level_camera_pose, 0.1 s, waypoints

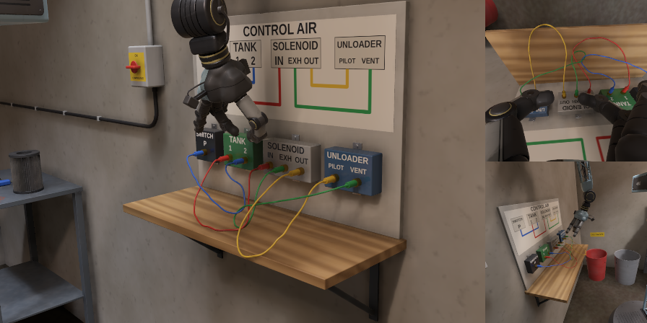R -4 199 1158, 27 91 32, -62 -9 78, 40, tips 0 -32 158, 30 125 157, 0 31 160, -30 124 158. Camera 433, -1 21 98, 100 3 0
R499550540527591532438491578040t500500500i500500500m500500500r500500500

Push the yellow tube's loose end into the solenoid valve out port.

R499550539527591532438491578041r500500499
